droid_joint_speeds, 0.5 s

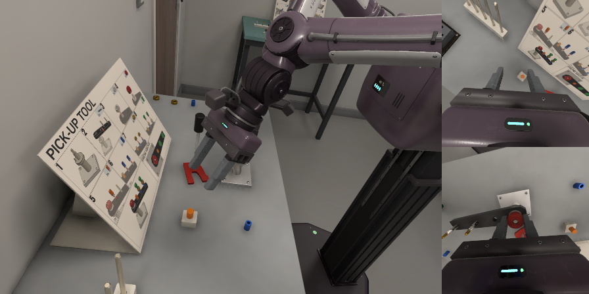R joints 126 -1 -136 94 -42 33 -162, 484 -3 114, 0 0 -100, 24 97 0, 33. L joints 126 26 -129 93 -66 1 -1, 621 207 209, 44 22 -87, 44 -90 0, 52. Torso joints 741. Base. Camera 684 591 584, -18 -77 -62, -98 11 14

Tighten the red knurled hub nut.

[-0.23, 0.17, 0.31, -0.06, -0.44, -0.18, 1.57, 0.78, 0.00, 0.00, 0.00, 0.00, 0.00, 0.00, 0.00, 0.52, 0.000, 0.000, 0.000, 0.000]
